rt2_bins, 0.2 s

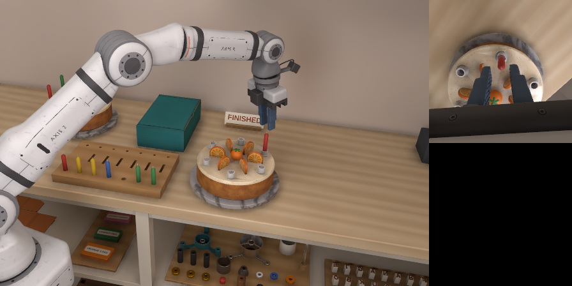R 644 -414 183, 12 -8 -99, -55 -84 0, 24. Base. Camera -398 -674 752, 80 32 -52, 39 -92 4

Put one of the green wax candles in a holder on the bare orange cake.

0 111 149 132 129 130 132 200 128 128 128
